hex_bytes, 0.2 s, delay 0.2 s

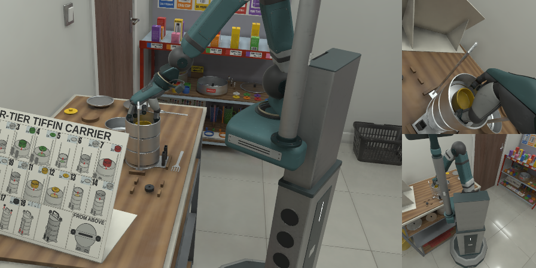R -146 577 1205, 1 100 -2, -99 1 -13, 33, tips 16 14 124, 15 79 125, 6 45 63. Base. Camera 1620, 3 45 90, 100 -6 0

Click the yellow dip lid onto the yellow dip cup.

80080080080080080098C8008008008008008008007F9830800800800
